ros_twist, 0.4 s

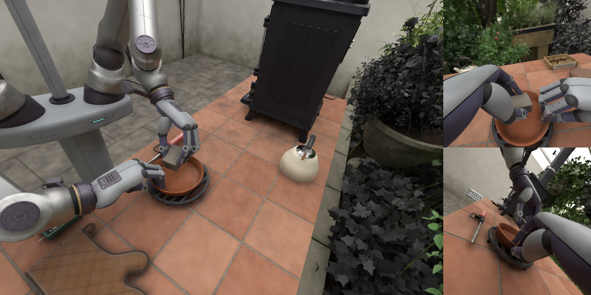R 607 91 42, -3 58 -81, -4 81 58, 0, tips 17 47 136, 24 63 138, 6 63 137, -13 68 133. L 605 166 98, 32 -36 -88, -87 -49 -12, 32, tips 17 -24 137, 24 -73 138, 5 -72 138, -13 -68 134. Camera 950 -12 478, -53 53 -66, 64 76 10

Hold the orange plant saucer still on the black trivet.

right_twist: {linear: {x: 0.000, y: 0.000, z: 0.000}, angular: {x: 0.00, y: 0.00, z: 0.00}}
right_gripper: {position: 0.000}
right_thumb: {thumb_x: 0.000, thumb_y: 0.000, thumb_z: 0.000}
right_index: {index_x: 0.000, index_y: 0.000, index_z: 0.000}
right_middle: {middle_x: 0.000, middle_y: 0.000, middle_z: 0.000}
right_ring: {ring_x: 0.000, ring_y: 0.000, ring_z: 0.000}
left_twist: {linear: {x: 0.000, y: 0.000, z: 0.000}, angular: {x: 0.00, y: 0.00, z: 0.00}}
left_gripper: {position: 0.016}
left_thumb: {thumb_x: 0.000, thumb_y: 0.000, thumb_z: 0.000}
left_index: {index_x: 0.000, index_y: 0.000, index_z: 0.000}
left_middle: {middle_x: 0.000, middle_y: 0.000, middle_z: 0.000}
left_ring: {ring_x: 0.000, ring_y: 0.000, ring_z: 0.000}
